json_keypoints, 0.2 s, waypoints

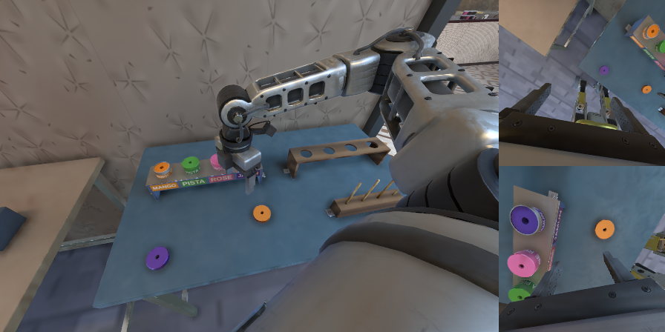R 373 -199 127, 1 0 -100, -99 -10 -1, 77. L 357 188 351, 0 0 -100, 0 -100 0, 110. Base. Head -35 46. Camera 106 -46 493, 57 -40 -72, -57 -82 0
{"right": {"points": [371.6, -199.1, 247.0, 420.8, -194.0, 127.4, 324.2, -204.0, 126.6]}, "left": {"points": [357.1, 188.3, 471.3, 357.0, 123.2, 351.4, 356.9, 253.2, 351.2]}, "base": [0.0, 0.0, 0.000], "head": [-0.612, 0.801]}

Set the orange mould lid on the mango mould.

{"right": {"points": [328.8, -221.8, 217.0, 376.8, -216.8, 96.9, 280.2, -226.8, 97.1]}, "left": {"points": [357.3, 187.8, 471.3, 357.3, 122.8, 351.4, 357.2, 252.8, 351.3]}, "base": [-0.1, 0.0, 0.000]}
